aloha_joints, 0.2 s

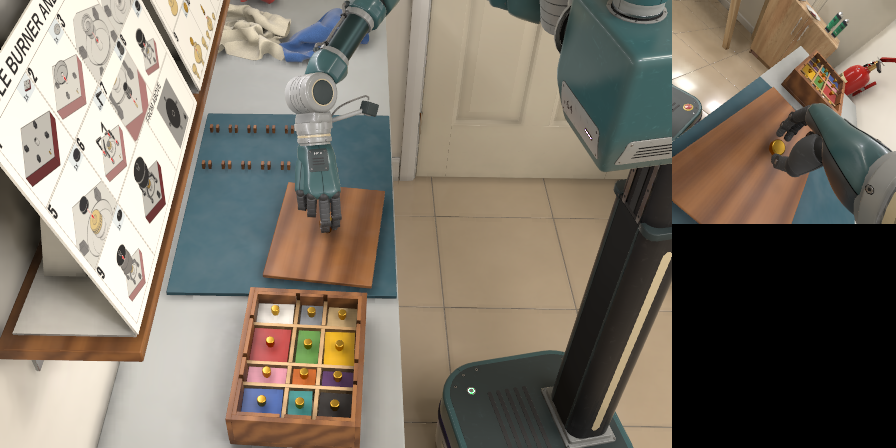R joints 77 55 -102 100 112 -43 -58, 472 -123 59, 0 1 -100, 7 100 1, 28, tips 15 26 125, 24 68 125, 6 69 125, -9 40 65, -21 39 59. Torso joints 743. Base. Camera 647 893 1043, -13 -70 -70, -98 19 0
[1.346, 0.966, -1.786, 1.745, 1.950, -0.754, -1.014, 0.29, 0.015, 0.026, 0.125, 0.024, 0.068, 0.125, 0.006, 0.069, 0.125, -0.009, 0.040, 0.065, -0.021, 0.039, 0.059, 0.743, 0.000, 0.000, 0.000]

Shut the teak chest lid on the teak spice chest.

[1.322, 0.957, -1.785, 1.728, 1.947, -0.739, -1.029, 0.21, 0.015, 0.030, 0.125, 0.024, 0.063, 0.125, 0.006, 0.064, 0.125, -0.010, 0.040, 0.065, -0.021, 0.039, 0.059, 0.743, 0.000, 0.000, 0.000]
